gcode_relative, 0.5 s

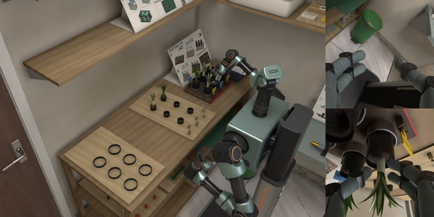R 560 -464 130, 35 42 -84, -81 59 -4, 24, tips 0 -21 146, 12 20 147, -12 20 147. L 208 51 14, -8 -84 -53, -73 -31 60, 44, tips 0 31 145, 12 -30 147, -12 -30 147. Base. Camera -242 1081 1409, 46 -58 -67, -78 -62 0

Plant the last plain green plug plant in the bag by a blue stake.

T1 G91 G1 X-28.4 Y-39.3 Z57.3 A0.3 B0.3 C-0.6 S23.9
T2 G91 G1 X0.0 Y0.0 Z0.0 A0.0 B0.0 C0.0 S44.6
